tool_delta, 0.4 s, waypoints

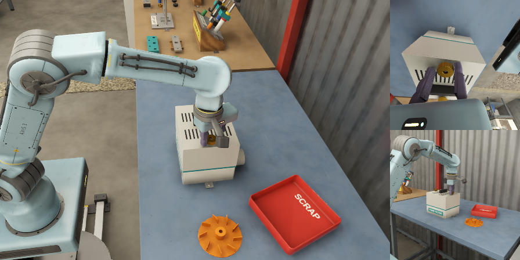R 45 551 555, -1 100 1, -86 0 -51, 39. Base. Camera 715, 2 68 73, 100 -3 0

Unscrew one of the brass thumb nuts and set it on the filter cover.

R487495500500500592500 B500500500
